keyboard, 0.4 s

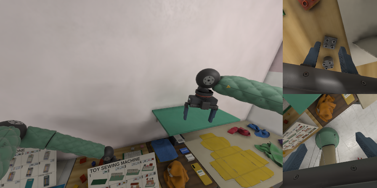R 290 292 411, 0 100 0, 99 0 -17, 110. L -237 831 469, 0 100 0, -31 0 -95, 41. Base. Camera 874, 0 36 93, 100 0 0

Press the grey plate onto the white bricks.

L> f22
